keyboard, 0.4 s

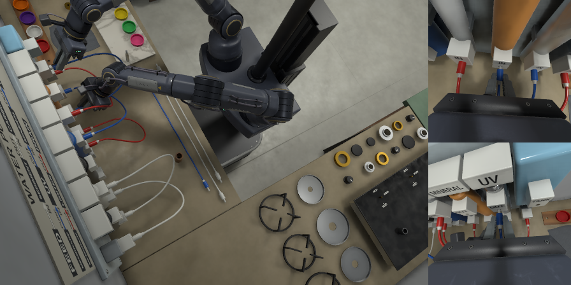R -323 953 515, -48 77 -42, -49 17 86, 14. L -279 1125 440, -59 77 -25, -49 -9 87, 13. Base. Camera 2087, 18 94 28, 98 -18 0

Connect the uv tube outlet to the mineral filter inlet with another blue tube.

R> a13 r2 s6 k1 j1 x13 L> a13 r2 s8 k1 j1 x13 B -1 0 0.0
